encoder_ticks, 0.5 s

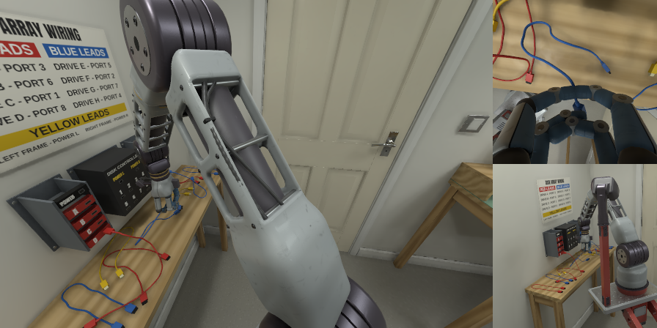R joints -4 34 104 -2 44 46, 824 34 930, -2 -3 -100, 77 -64 0, 0, tips 18 -4 131, 18 5 131, -18 -22 98, -18 9 124. Torso joints 419. Base. Camera 276 132 1414, 65 -56 -51, -65 -76 0
2000,2430,3227,2024,2550,2567,0,18,-4,131,18,5,131,-18,-22,98,-18,9,124,419,0,0,2048

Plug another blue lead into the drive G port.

1984,2518,3243,2019,2439,2445,0,18,23,105,18,-34,89,-18,-14,125,-18,27,101,419,0,0,2048
